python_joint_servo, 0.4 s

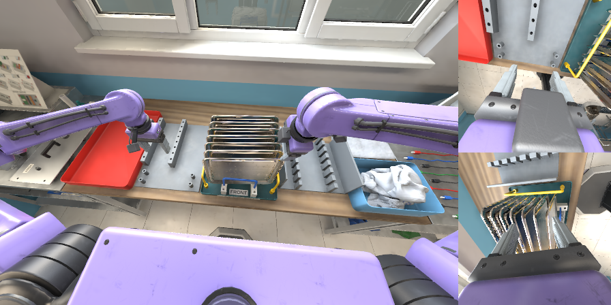R joints 133 53 63 133 -56 -87 6, 412 -148 1121, 28 3 -96, -96 -8 -28, 70. L joints 138 72 39 122 -52 -94 71, 419 310 1040, 0 -1 -100, -1 -100 1, 70. Torso joints 828. Base. Head 5 58. Camera 119 6 1530, 53 5 -85, 9 -100 0
right.servo_j([2.322, 0.919, 1.091, 2.314, -0.973, -1.525, 0.101])
right.gripper.move(0.070)
left.servo_j([2.407, 1.252, 0.676, 2.135, -0.915, -1.644, 1.243])
left.gripper.move(0.070)
torso.move(0.828)
base.move(0.000, 0.000, 0.000)
head.move(0.086, 1.012)

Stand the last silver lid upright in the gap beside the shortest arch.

right.servo_j([2.372, 1.212, 1.009, 2.240, -0.960, -1.664, -0.181])
left.servo_j([2.409, 1.253, 0.677, 2.134, -0.913, -1.647, 1.244])
